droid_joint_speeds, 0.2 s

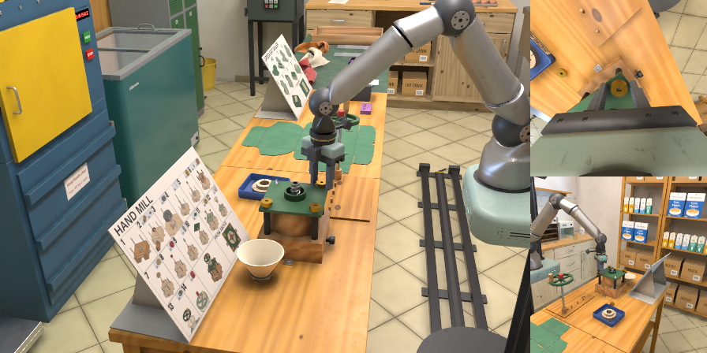R joints -27 31 -10 100 7 49 137, 534 175 161, 0 0 -100, -84 54 0, 42. Torso joints 576. Base. Camera 382 1473 851, 20 -87 -46, -98 -22 -2

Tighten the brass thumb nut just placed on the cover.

[0.38, -0.02, 0.50, -0.01, -0.35, 0.00, -1.98, 0.62, 0.000, 0.000, 0.000, 0.00]
